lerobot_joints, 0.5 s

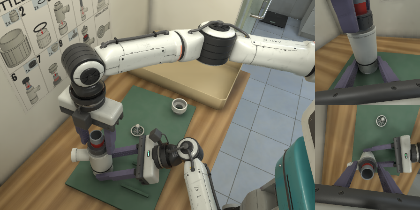R joints 92 2 -82 44 85 -97 -36, 596 -45 151, 1 0 -100, -98 21 0, 63. L joints 39 -4 -71 78 -28 -82 -100, 593 -45 31, 90 13 -42, 15 -99 0, 57. Torso joints 386. Base. Camera 423 278 711, 7 -65 -75, -98 -18 7
{"right_j1.pos": 91.9, "right_j2.pos": 1.5, "right_j3.pos": -81.6, "right_j4.pos": 43.8, "right_j5.pos": 85.0, "right_j6.pos": -96.9, "right_j7.pos": -36.1, "right_grip.pos": 49, "left_j1.pos": 39.3, "left_j2.pos": -4.2, "left_j3.pos": -70.9, "left_j4.pos": 78.4, "left_j5.pos": -28.2, "left_j6.pos": -82.5, "left_j7.pos": -100.0, "left_grip.pos": 44, "t1.pos": 386.4, "forward.pos": 0.0, "left.pos": 0.0, "turn_left.pos": 0.0}

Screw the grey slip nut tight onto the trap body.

{"right_j1.pos": 91.8, "right_j2.pos": 1.5, "right_j3.pos": -81.6, "right_j4.pos": 43.8, "right_j5.pos": 84.9, "right_j6.pos": -96.9, "right_j7.pos": -36.4, "right_grip.pos": 36, "left_j1.pos": 39.2, "left_j2.pos": -4.2, "left_j3.pos": -70.9, "left_j4.pos": 78.4, "left_j5.pos": -28.2, "left_j6.pos": -82.4, "left_j7.pos": -99.9, "left_grip.pos": 37, "t1.pos": 386.5, "forward.pos": -0.1, "left.pos": 0.1, "turn_left.pos": 0.0}
